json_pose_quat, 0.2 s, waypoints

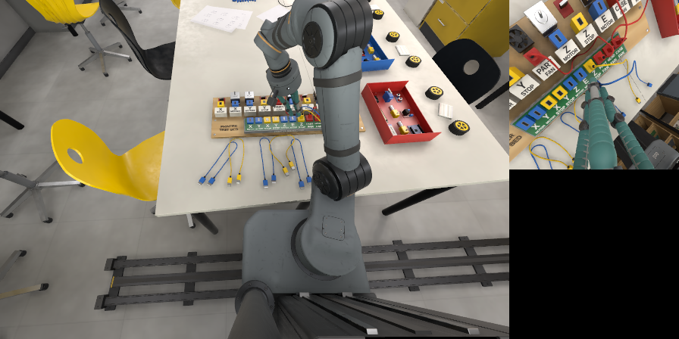R 555 12 112, 4 -38 -92, 17 -91 38, 20. Base. Head 0 63. Camera 3 169 700, 45 0 -89, 0 -100 0
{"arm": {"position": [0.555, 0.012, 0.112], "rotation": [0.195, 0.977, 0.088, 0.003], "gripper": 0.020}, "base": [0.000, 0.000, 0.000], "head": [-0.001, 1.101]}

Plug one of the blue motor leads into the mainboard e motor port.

{"arm": {"position": [0.578, 0.025, 0.095], "rotation": [0.251, 0.967, 0.032, -0.002], "gripper": 0.000}, "base": [0.000, -0.001, 0.000]}
